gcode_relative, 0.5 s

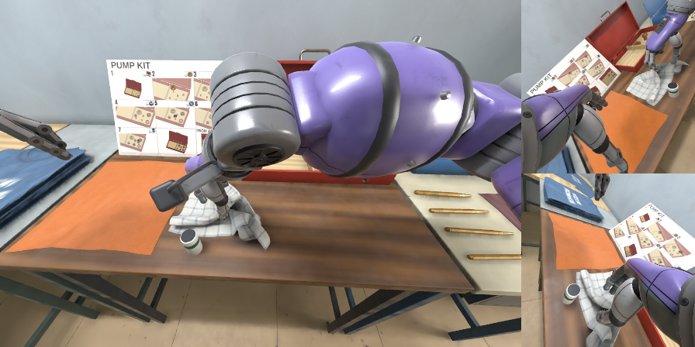R 411 102 902, 0 -1 -100, 70 71 0, 40, tips 15 19 125, 23 74 125, 6 75 126, -10 40 66. L 378 370 994, 0 0 -100, -91 42 0, 96, tips 15 12 123, 21 -106 124, 4 -106 125, -13 -107 122. Base. Head 3 41. Camera 211 5 1158, 75 4 -66, 5 -100 0

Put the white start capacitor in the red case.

T1 G91 G1 X-36.0 Y41.3 Z-0.9 A0.0 B0.2 C4.3 S40.2
